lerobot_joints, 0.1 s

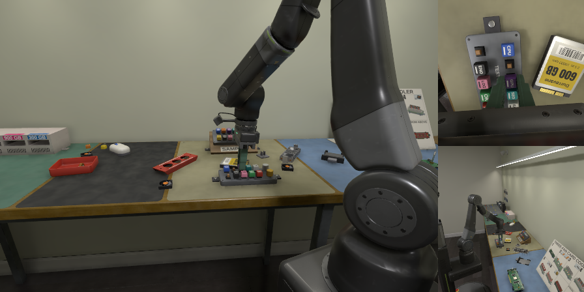R joints -17 28 102 3 48 -59, 465 65 42, 2 5 -100, 96 -27 1, 18. Torso joints 355. Base. Camera -116 378 323, 88 -35 -31, -37 -93 1
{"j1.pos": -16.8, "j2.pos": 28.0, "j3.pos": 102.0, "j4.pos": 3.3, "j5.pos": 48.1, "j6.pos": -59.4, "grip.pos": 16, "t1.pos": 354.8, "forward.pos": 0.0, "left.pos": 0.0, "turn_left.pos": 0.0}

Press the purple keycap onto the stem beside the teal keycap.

{"j1.pos": -16.9, "j2.pos": 29.0, "j3.pos": 102.5, "j4.pos": 3.3, "j5.pos": 46.9, "j6.pos": -59.3, "grip.pos": 11, "t1.pos": 354.2, "forward.pos": 0.0, "left.pos": 0.0, "turn_left.pos": 0.0}
